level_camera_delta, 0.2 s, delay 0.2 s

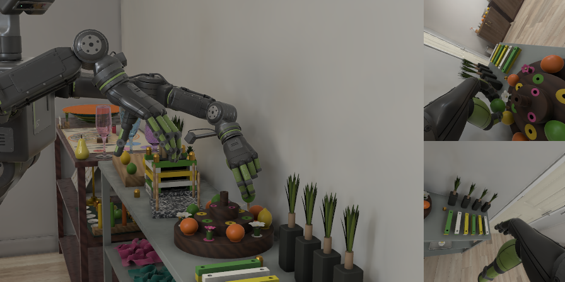R -123 261 1205, 0 100 0, 97 0 -24, 96, tips 15 -12 123, 21 106 124, 4 106 125, -13 107 122, -28 104 102. L 92 441 1577, 36 93 -5, -8 8 99, 26, tips 14 -26 124, 24 -67 125, 6 -68 125, -10 -43 56, -22 -42 51. Base. Camera 580, 0 19 98, 100 -1 0

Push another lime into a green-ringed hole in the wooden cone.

R500500500500500500500 L499499502500500500485t503473491i498514496m500514495r500500500l501501500 B500500500
